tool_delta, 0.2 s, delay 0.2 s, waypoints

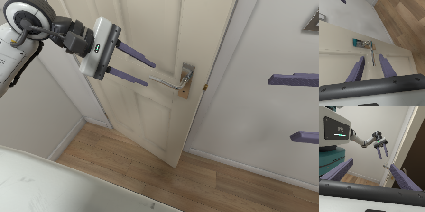R 259 205 173, -99 7 16, 15 -10 98, 128. L -38 250 334, 73 65 22, -41 67 -62, 49. Camera 1315, 0 77 63, 100 0 0

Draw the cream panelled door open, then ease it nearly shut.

R500500500 L500501553501500499500
